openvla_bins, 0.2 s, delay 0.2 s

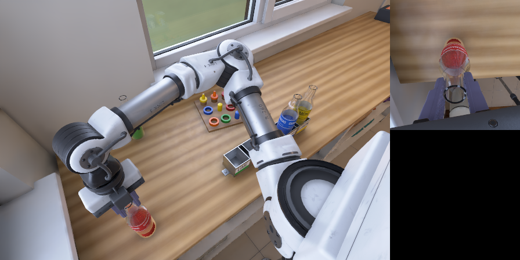R -157 182 474, 10 69 71, 73 -53 42, 28. Base. Camera 661, -4 -65 -76

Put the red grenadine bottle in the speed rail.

128 119 117 128 128 128 0 128 128 128
